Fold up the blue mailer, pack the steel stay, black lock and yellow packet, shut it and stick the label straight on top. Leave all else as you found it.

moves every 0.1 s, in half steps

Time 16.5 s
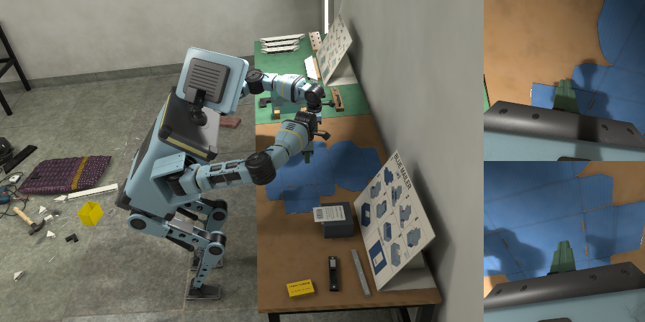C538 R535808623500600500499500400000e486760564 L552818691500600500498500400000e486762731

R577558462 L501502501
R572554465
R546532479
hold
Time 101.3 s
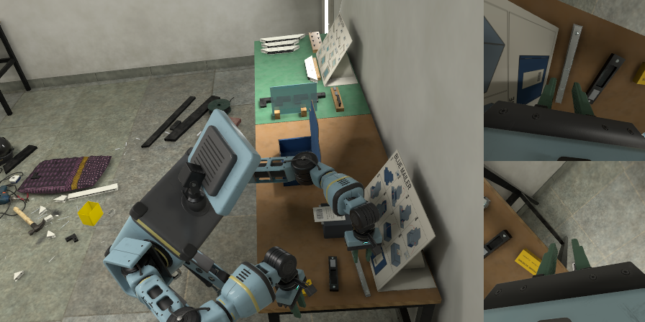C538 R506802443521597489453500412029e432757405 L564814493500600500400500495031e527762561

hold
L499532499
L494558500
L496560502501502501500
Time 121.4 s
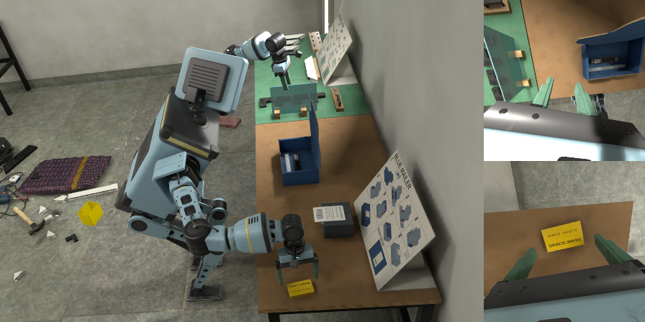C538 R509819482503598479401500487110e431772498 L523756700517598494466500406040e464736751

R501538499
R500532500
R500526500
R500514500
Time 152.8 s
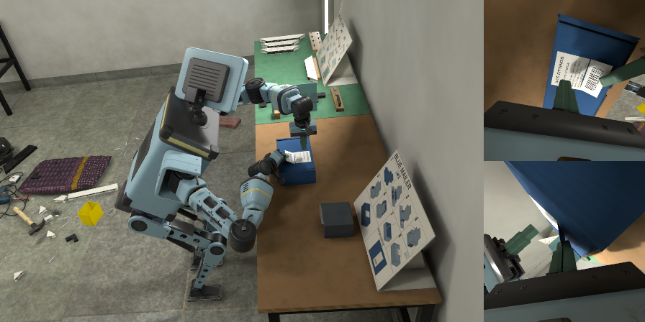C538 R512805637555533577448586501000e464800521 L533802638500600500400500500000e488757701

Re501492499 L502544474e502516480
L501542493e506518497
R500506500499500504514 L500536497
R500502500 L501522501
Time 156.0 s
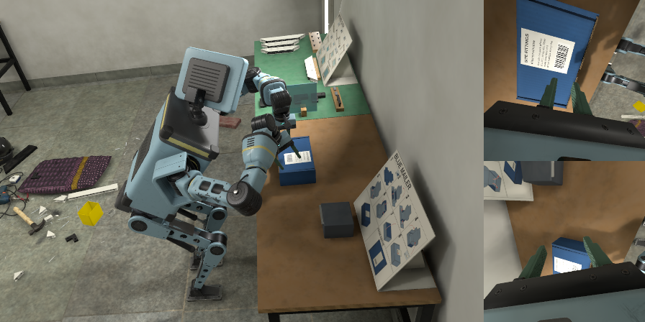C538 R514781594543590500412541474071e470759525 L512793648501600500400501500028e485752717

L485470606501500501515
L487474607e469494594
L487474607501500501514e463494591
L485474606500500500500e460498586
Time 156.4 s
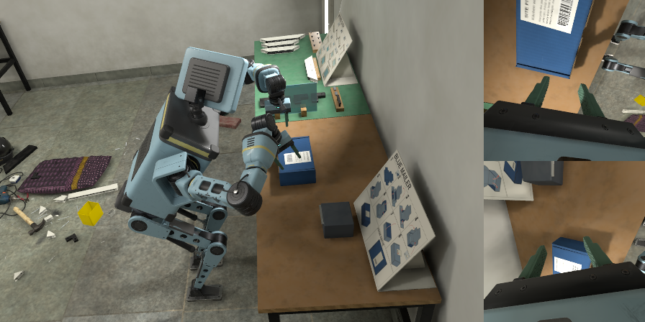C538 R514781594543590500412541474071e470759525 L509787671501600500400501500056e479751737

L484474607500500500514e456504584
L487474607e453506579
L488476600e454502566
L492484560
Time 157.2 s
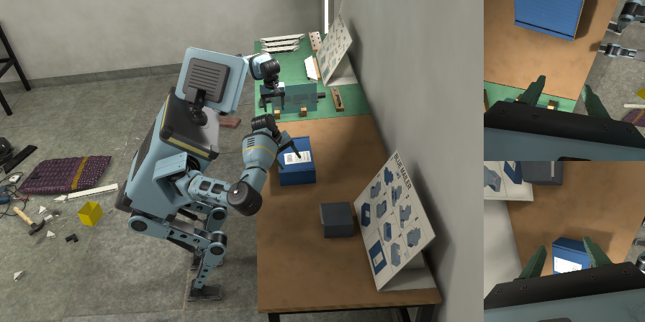C538 R515781594543591500412541474071e470759525 L505782694500600500400500500070e467752756

hold
hold
hold
hold
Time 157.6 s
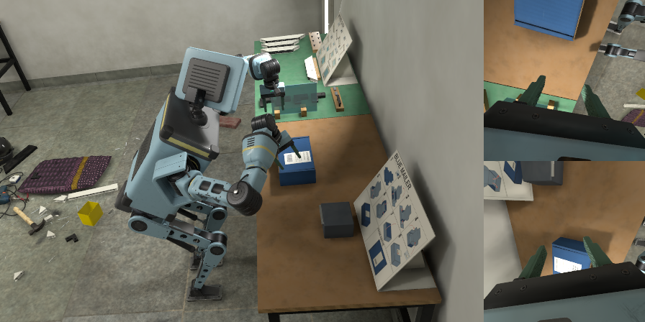C538 R514781594543591500412541474071e470759525 L505782694500600500400500500070e467752756

hold
hold
hold
hold
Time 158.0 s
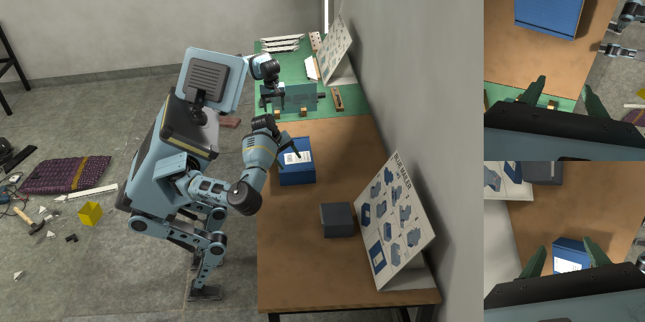C538 R514781594543591500412541474071e470759525 L505782694500600500400500500070e467752756

done
